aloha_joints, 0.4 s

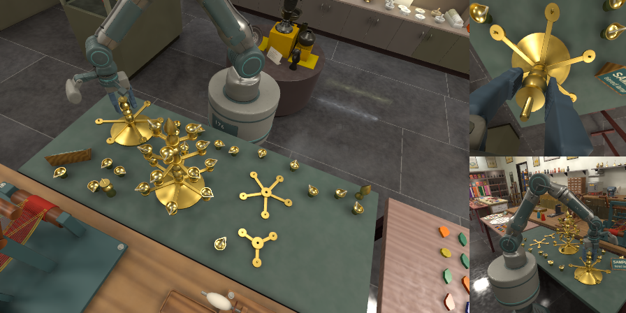R joints 36 29 106 0 45 78, 459 -309 135, 0 0 -100, 92 -40 0, 44. Torso joints 158. Base. Camera 869 425 878, -53 -26 -81, -54 83 9
[0.625, 0.503, 1.848, 0.002, 0.785, 1.359, 0.49, 0.158, 0.000, 0.000, 0.000]

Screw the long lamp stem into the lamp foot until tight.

[0.598, 0.483, 1.884, 0.011, 0.773, 0.398, 0.49, 0.158, 0.000, 0.000, 0.000]
